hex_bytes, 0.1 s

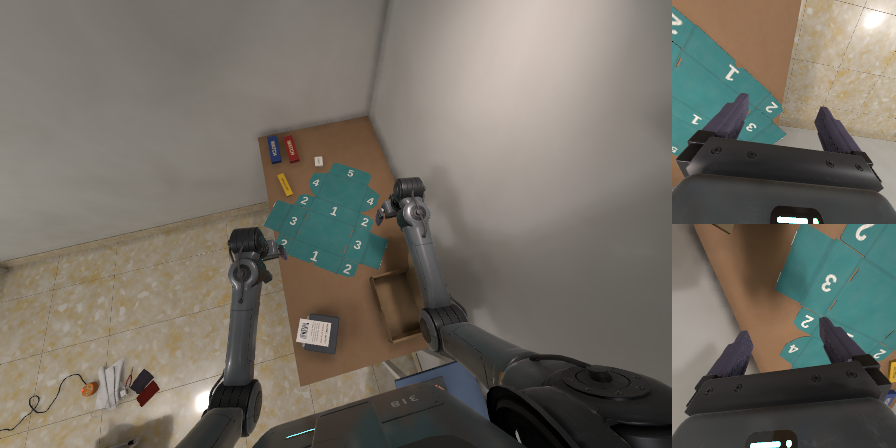R 207 777 324, 0 100 0, -97 0 -24, 94. L -225 766 168, 0 100 0, -97 0 -24, 94. Base. Camera 969, 0 93 36, 100 0 0

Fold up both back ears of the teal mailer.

8008008008008008000008008008008008008000008538897C1
